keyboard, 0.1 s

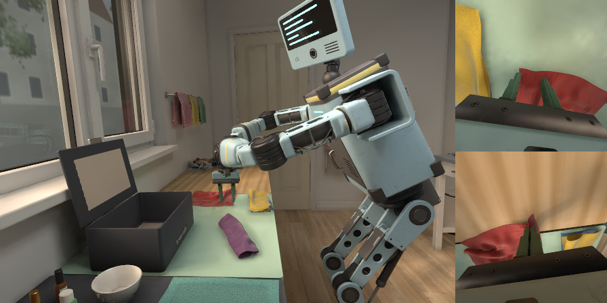R 8 348 1325, 0 99 -13, 100 0 -3, 2. L -20 362 1130, 0 100 0, -99 0 15, 40. Base. Camera 389, -1 14 99, 100 5 0

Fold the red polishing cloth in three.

R> x2 L> f3
